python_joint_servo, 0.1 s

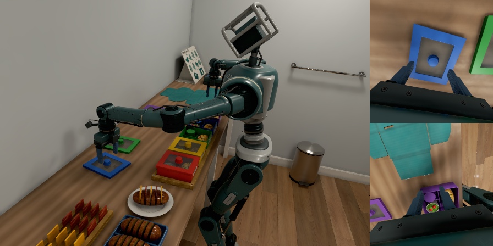R joints 101 102 -100 137 -91 92 -55, 261 -378 125, 0 1 -100, -100 -1 0, 40. L joints 80 51 -88 63 -93 82 1, 555 410 50, 1 0 -100, -20 -98 0, 84. Torso joints 448. Base. Camera -8 1336 714, 22 -88 -42, -96 -28 8
right.servo_j([1.763, 1.782, -1.749, 2.396, -1.583, 1.605, -0.963])
right.gripper.move(0.040)
left.servo_j([1.397, 0.883, -1.531, 1.101, -1.627, 1.431, 0.018])
left.gripper.move(0.084)
torso.move(0.448)
base.move(0.000, 0.000, 0.000)

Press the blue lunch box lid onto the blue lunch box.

left.servo_j([1.393, 0.859, -1.531, 1.067, -1.627, 1.427, 0.009])
left.gripper.move(0.044)
